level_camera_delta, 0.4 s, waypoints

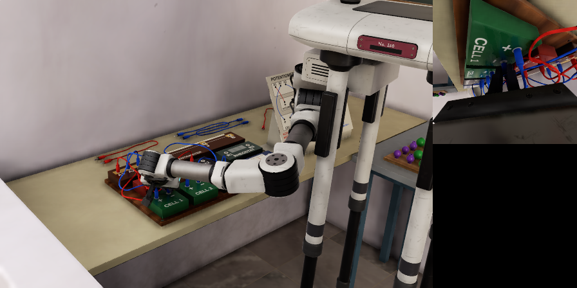R -130 806 1399, 13 71 69, -98 0 18, 11. Base. Camera 1676, 1 42 91, 100 -3 0

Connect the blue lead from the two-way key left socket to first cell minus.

R500514501499500500489 B500500500
